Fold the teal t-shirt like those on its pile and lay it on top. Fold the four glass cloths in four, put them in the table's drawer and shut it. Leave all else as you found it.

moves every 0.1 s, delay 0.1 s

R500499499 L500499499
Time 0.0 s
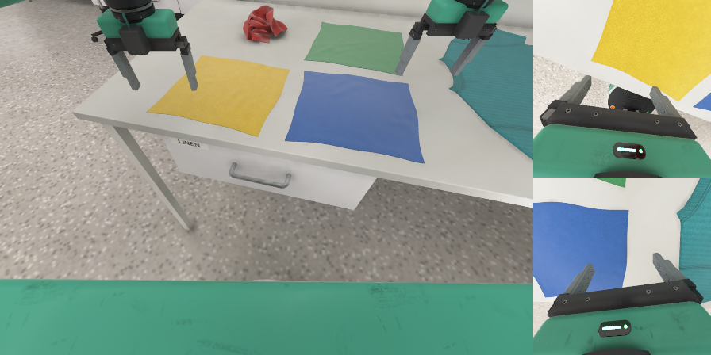C555 R582569368500600500600500499110e636528291 L443569355500600500600500499110e366526304 E500555

E500490
E499465
E499436
E498418
E498421
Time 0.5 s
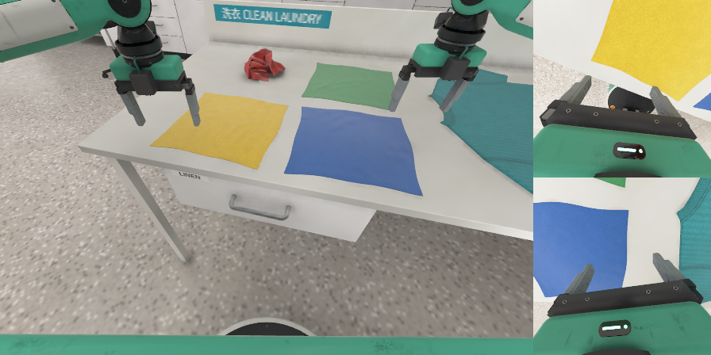C546 R582572366500600500600500499110e636531289 L443572353500600500600500499110e366529302 E500545

E499446
hold
hold
hold
hold
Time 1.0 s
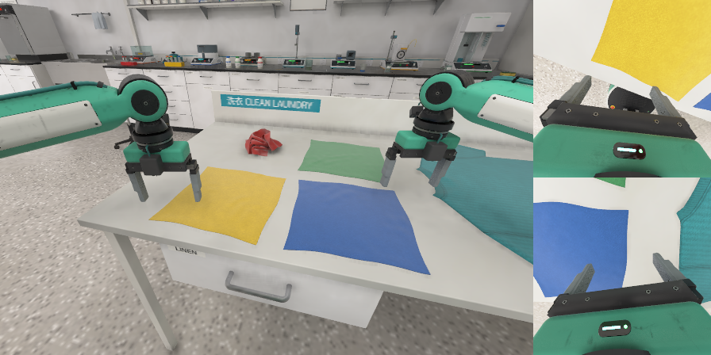C532 R582577364500600500600500499110e636536287 L443577351500600500600500499110e365534300 E500532

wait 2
E498500
E484501
E456503
E422505
E393507
E378508
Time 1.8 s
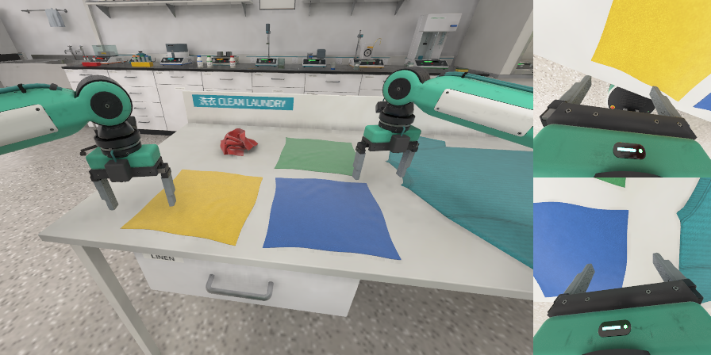C533 R560577376500600500599500514110e625536309 L425577341500600500599500514110e356534279 E491532

E379508
E398506
E430504
hold
hold
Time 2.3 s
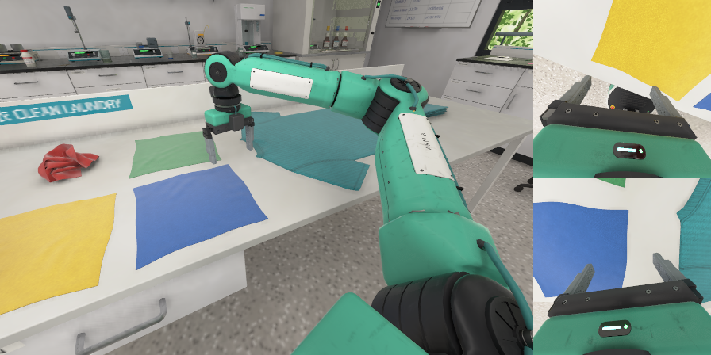C535 R467576387500600500574500567110e558535367 L374576283500600500574500567110e351533193 E457534

hold
hold
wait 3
R500498499 L500498499
R500495499e498497500 L500496499e500497501
R501491499e498492500 L501492499e500493501
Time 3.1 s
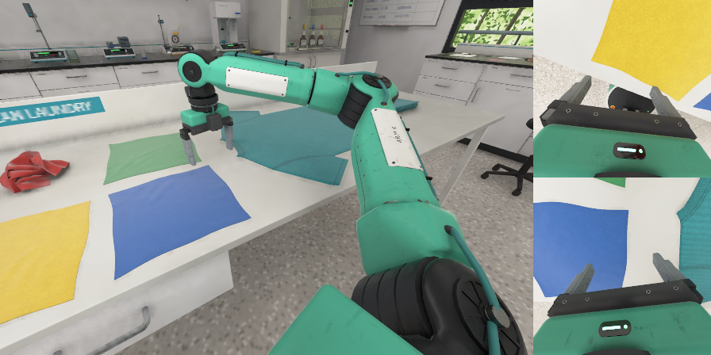C535 R458576385500600500570500571110e550535370 L371576276500600500571500571110e353533185 E454534

R501488499e498489501 L501488499e499490501
R500485499e498486501 L501485499e499486502
R500482499e498483500 L500483499e500483501
R501479499e498482500 L500479499e500482502
R501475499e498480500 L500475499e500480502
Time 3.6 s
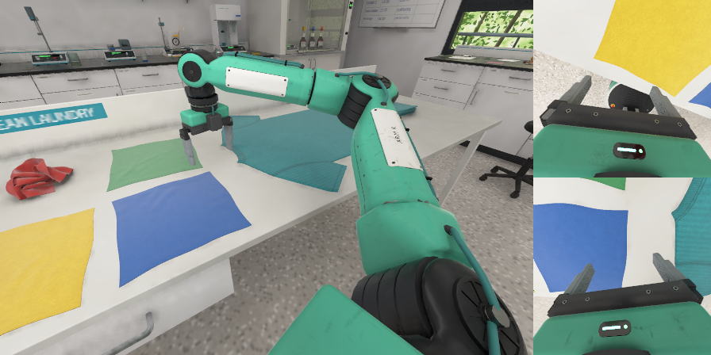C535 R458576385500600500570500571110e550534370 L371576276500600500571500571110e353532185 E454534

R501474499e497478500 L501474499e500478502
R500476499e497479500 L501476499e500479502
R500479499e497480500 L501479499e500481502
R500482499e498482500 L500482499e500483502
R500483499e498483501 L500483499e500483502
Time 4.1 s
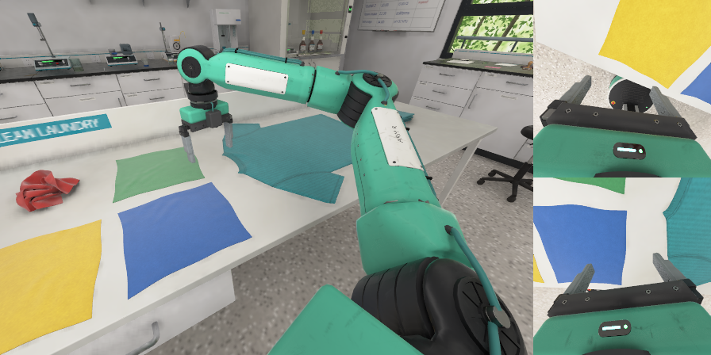C535 R458574385500600500570500571110e550534370 L371574276500600500571500571110e353532185 E454534

R501480499e498482501 L501481499e499482502
R501478499e498480501 L501479499e499480502
R501476499e498478500 L500476499e500478502
R500478499e498478500 L500478499e500479502
R500479499e497479500 L501479499e500480502
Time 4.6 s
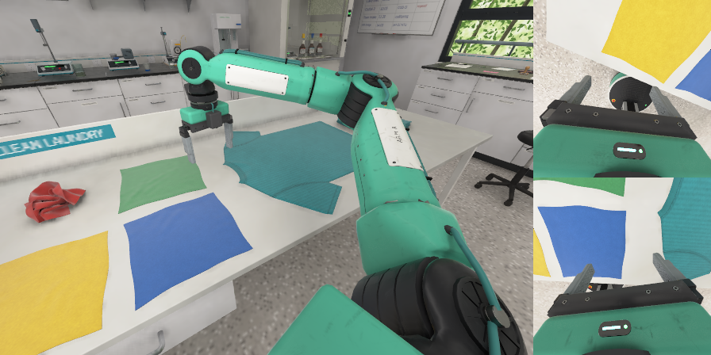C535 R458574385500600500570500571110e550534370 L371574276500600500571500571110e353533185 E454534

R500479499e497481500 L501480499e500481502
R501481499e498482501 L500481499e500482502
R501480499e498481501 L500480499e499482502
R501477499e498479500 L501477499e500479502
R501478499e497480500 L501478499e500480502
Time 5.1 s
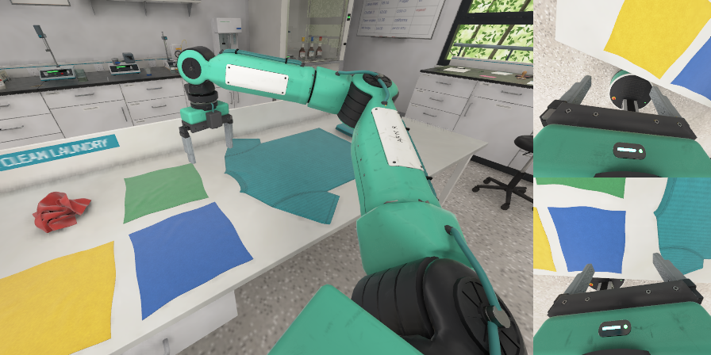C535 R458574385500600500570500571110e550534370 L371574276500600500571500571110e353533185 E454534

R501480499e497481500 L501480499e500482502
R500482499e497482501 L500482499e499483502
R500480499e497481501 L500481499e499481502
R500478499e498479500 L501478499e500479502
R501478498e498480500 L501479499e500480502
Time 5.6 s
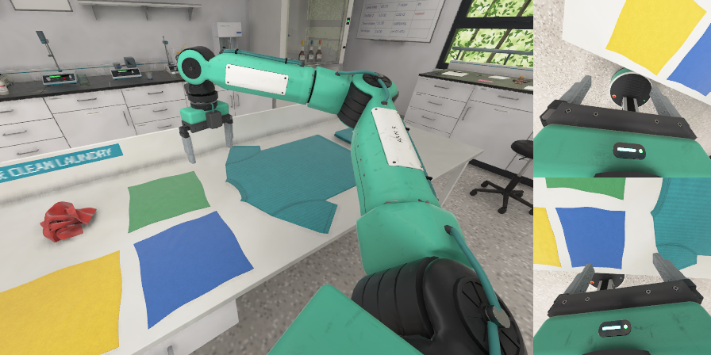C535 R458574385500600500570500571110e550534370 L371574276500600500571500571110e353533185 E454534

R501480498e498482501 L501481499e500482502
R500480499e497481501 L500480499e500481502
R500479499e497480500 L500479499e500481502
R501480499e498481500 L501480499e500482502
R501481499e498482501 L501481499e500483502
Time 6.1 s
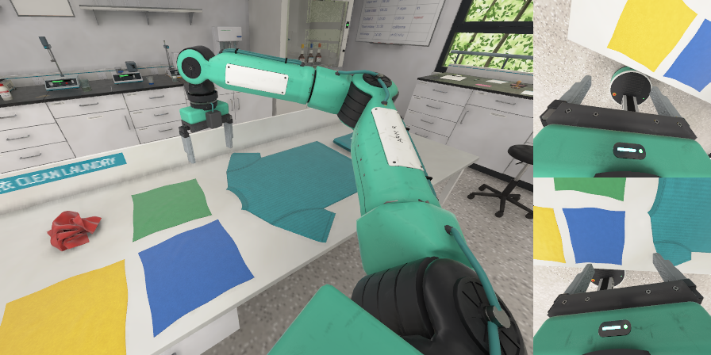C535 R458574385500600500570500571110e550534370 L371574276500600500571500571110e353532185 E454534

R501481499e497482501 L501481499e499482502
R501478499e497480501 L500479499e500480502
R500478499e497479500 L500478498e500480501
R500480499e497480500 L501480498e500481502
R501481498e497482501 L501481499e500482502
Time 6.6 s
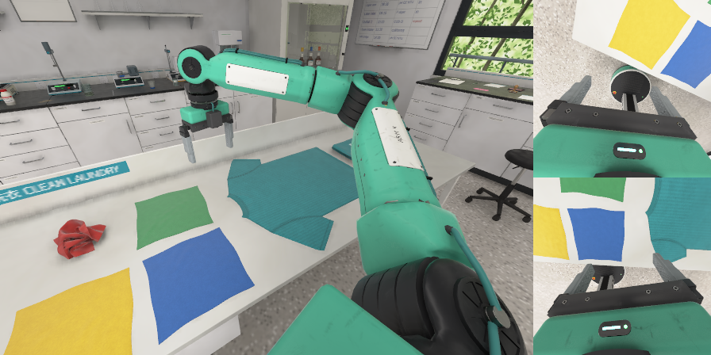C535 R458574385500600500570500571110e550534370 L371574276500600500571500571110e353533185 E454534

R501480499e498482501 L501480499e500482502
R501480499e497481501 L501480499e499482502
R501483499e498481501 L501483499e499482502
R500487498e498483501 L500487499e499484501
R500490498e497489501 L500491499e500490501
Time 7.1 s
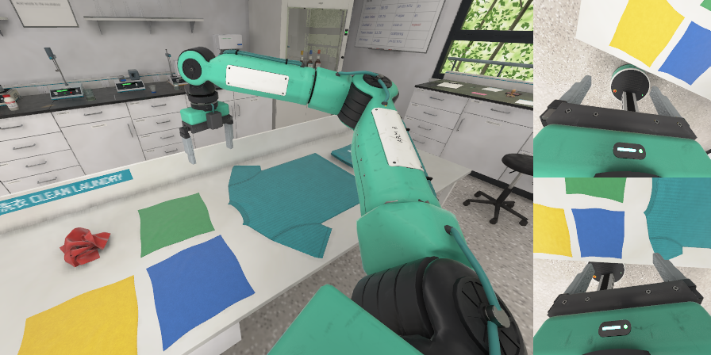C535 R459575385500600500570500571110e551535370 L371575276500600500571500571110e353533185 E454534

R500494499e497495500 L500494499e500495502
hold
hold
hold
hold
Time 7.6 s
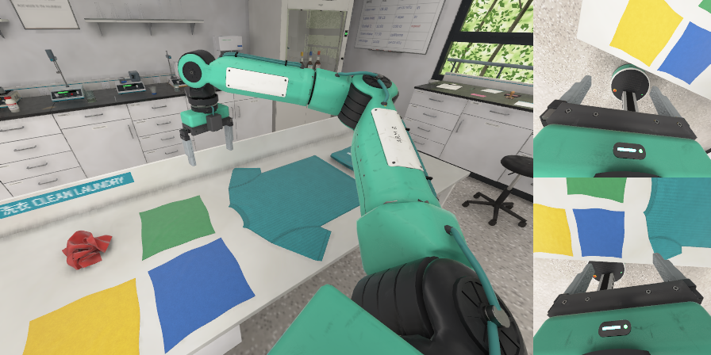C535 R458576385500600500570500571110e551535370 L371576276500600500571500571110e353533185 E454534

L501499498 B500498500
R501498499 B500493499
B500487497
B499481496
B499475495
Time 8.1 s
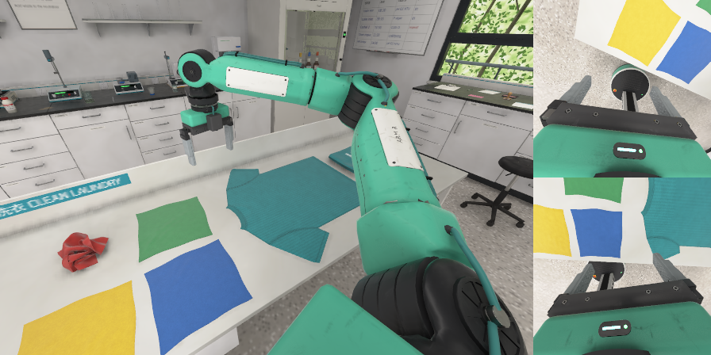C535 R459576385500600500570500571110e550535370 L371576276500600500571499571110e353533185 E454534

B499470494
B499464492
B499459491
B499454491
B498449490
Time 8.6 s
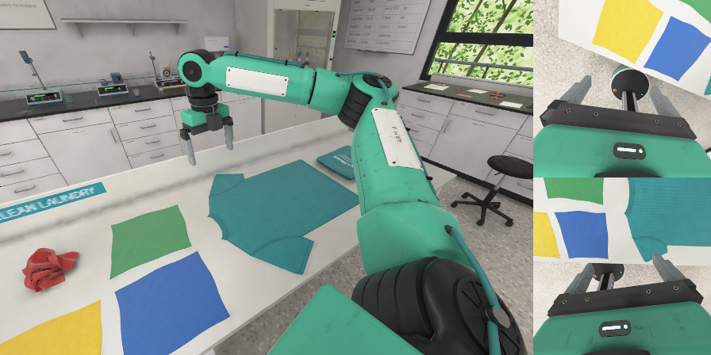C535 R459576385500600500570500571110e549535369 L371576276500600500571500571110e352533183 E454534

B498445489
B498441488
B498438487
B497435486
B497433486
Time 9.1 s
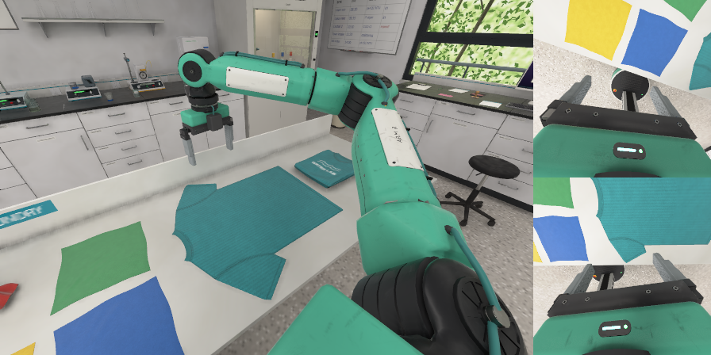C535 R459576385500600500570500571110e548535368 L371576276500600500571500571110e351533182 E454534

B498431486
B498430486
B497428485
B497428485
B498429485
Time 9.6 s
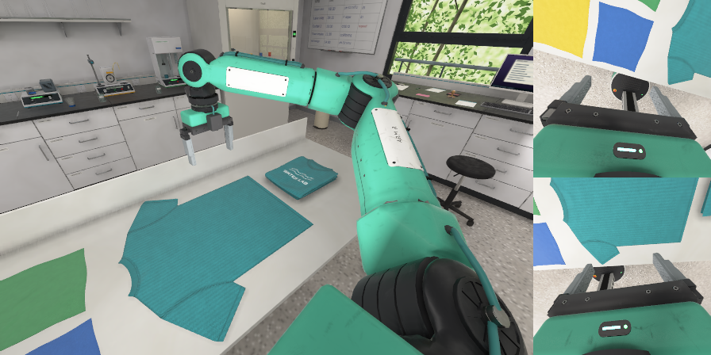C535 R459576385500600500570500571110e547535368 L371576276500600500571500571110e351533181 E454534

B497429485
B497431486
B498432486
B498434486
B497437487
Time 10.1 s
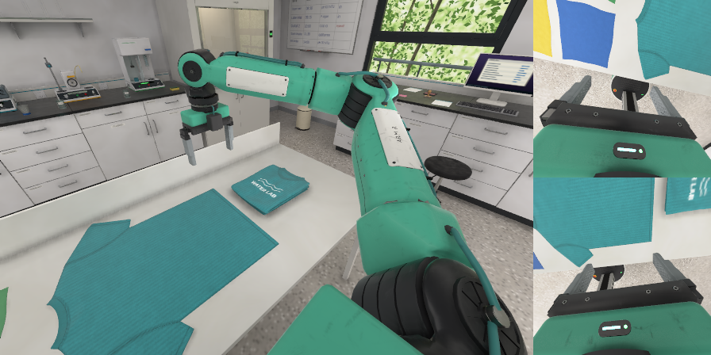C535 R458576385500600500570500571110e547535368 L371576276500600500571500571110e350533181 E454534

B498441488
B498444488
B498448489
B499453491
B499458491
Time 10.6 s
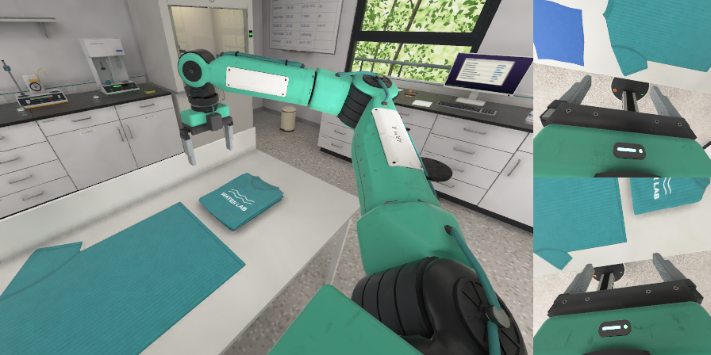C535 R458576385500600500570500571110e548535368 L371576276500600500571500571110e351533182 E454534

B499462492
B499468493
B499474495
B499480496
B500485497
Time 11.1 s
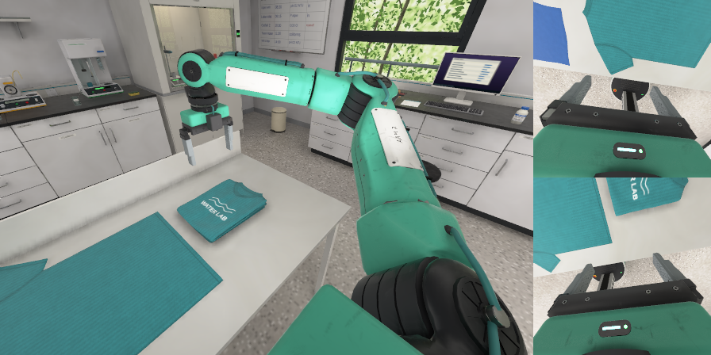C535 R458576385500600500570500571110e549535369 L371576276500600500571500571110e352533183 E454534

B500491498
hold
hold
hold
hold
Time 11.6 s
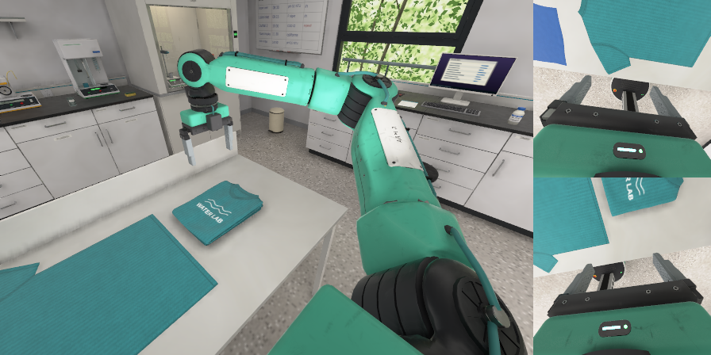C535 R458576385500600500570500571110e550535370 L371576276500600500571500571110e353533185 E454534

hold
hold
E512504
E538512
E571522
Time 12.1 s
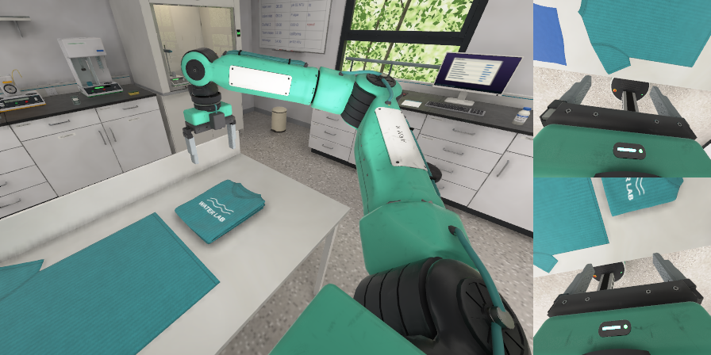C535 R463576386500600500572500569110e554534368 L372576279500600500572500569110e352533189 E456535

E601532
E620538
E622538
E608533
E578524
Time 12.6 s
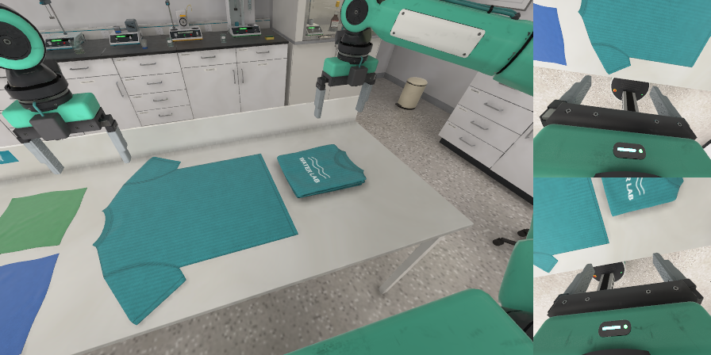C545 R552572381500600500598500520110e620531317 L419572339500600500598500520110e353529273 E488545

hold
hold
hold
hold
hold
hold
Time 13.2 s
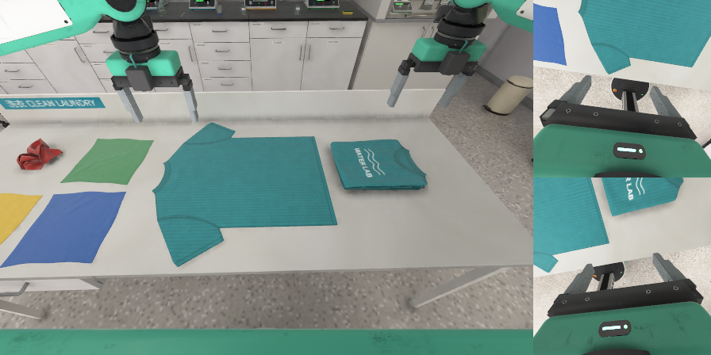C549 R582571367500600500600500499110e635529290 L443571353500600500600500499110e365528302 E500549

hold
R497506498500496500500 L498507496500504500500
R495515497500492500493 L496515493500508500493
R492523496500489500500 L494523491500511500500
R490528495500486500496 L494528489500514500495
R490530495500484500500 L494531488500515500500
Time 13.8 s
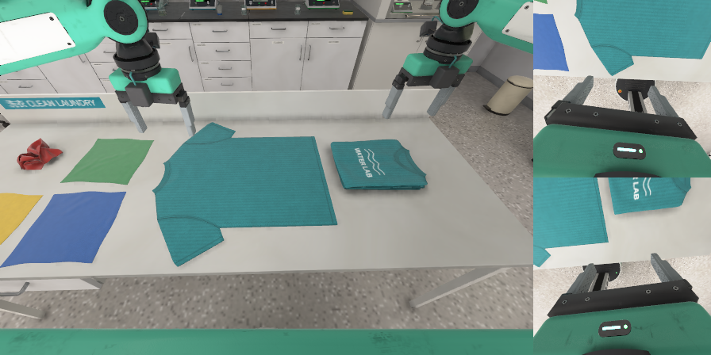C549 R579579366500600500599500513099e636532291 L441579350500600500599500485098e362532301 E500549

R490530495500484500495e500510504 L493530488500515500496
R490530495501484500500e499510505 L493530488500515500500
R490530495501485500495e499510505 L493531488500515500495
R490530495500485500500 L494531488500516500500
R490531495500484500496 L494530488500516500496e492513494
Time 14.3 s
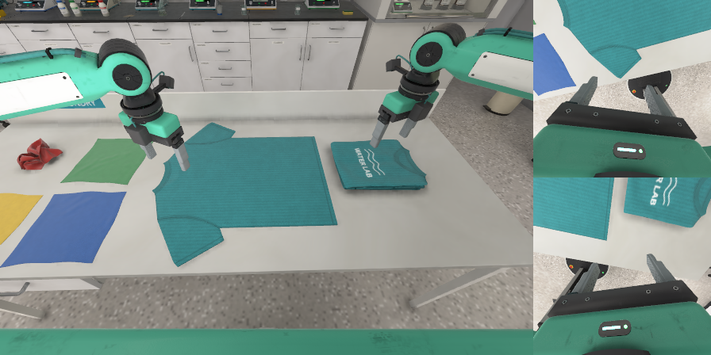C549 R574596364500600500591500542089e636538293 L437597344500600500590500457089e357541298 E500549

R491531495500484500500 L493530488500515500500e493512494
R491530495500485500495 L493530488500515500495e493513494
R490530495500485500500 L494530488500515500500e494514495
R490530495500484500495 L494530488500515500495e493514494
R491530495500484500500 L494531488500515500500e496513496
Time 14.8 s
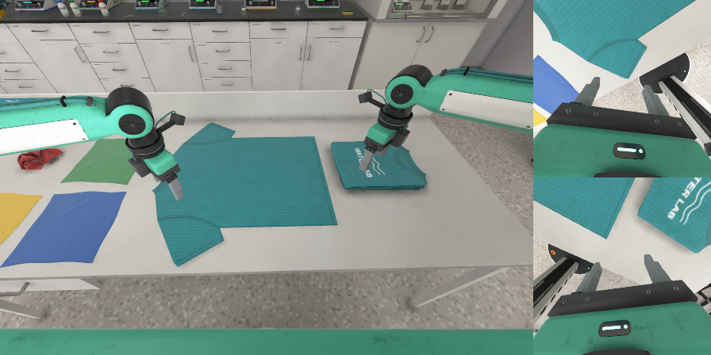C549 R568614362500600500574500568075e635545296 L434614338500600500574500432075e353548294 E500549

R491530495500485501496 L493531488500515500496
R490530495501485501500 L493530488500515500500
R490531495501484500495 L494530488500516500495
R491530495500484500500 L494530489500515500500
R491531495500485500496e490511511 L493531488500515500495
